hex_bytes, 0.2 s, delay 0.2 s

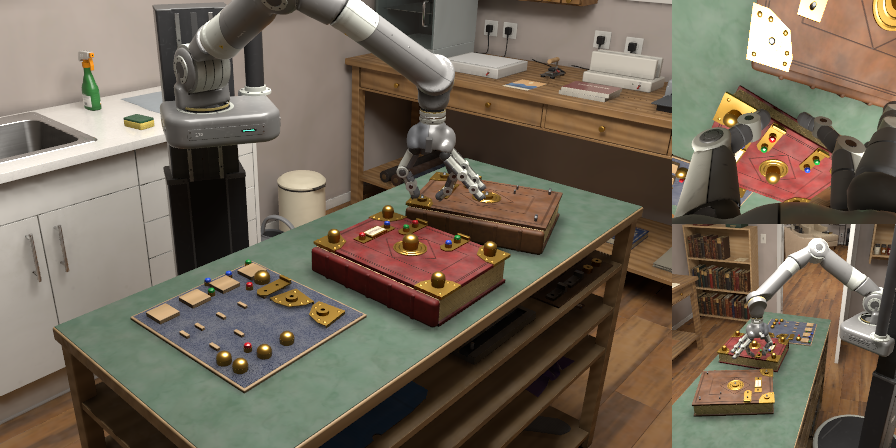R 224 620 1544, 0 100 1, 98 0 -22, 36, tips 0 -31 176, 30 125 157, 0 29 178, -30 124 157. Base. Camera 1616, 0 42 91, 100 0 0

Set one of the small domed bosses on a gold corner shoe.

5D76F88297EB805776C22800800800800800800800800800800800800800800800
